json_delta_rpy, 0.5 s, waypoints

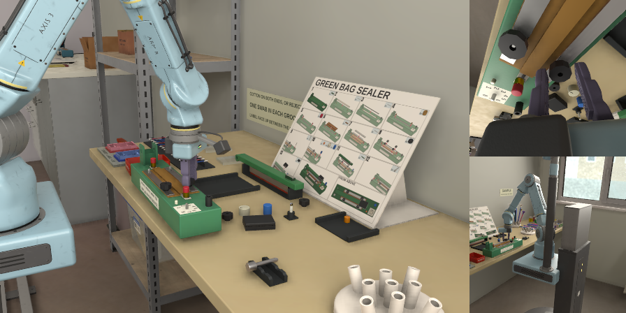R 433 -63 82, 0 0 -100, 69 72 0, 30. Base. Camera 79 -977 417, 44 85 -28, 89 -46 0

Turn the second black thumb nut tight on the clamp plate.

{"arm": {"position": {"x": 7.3, "y": -0.9, "z": 0.2}, "rotation": {"roll": 0.1, "pitch": 0.2, "yaw": 31.3}, "grip": 0.02}}
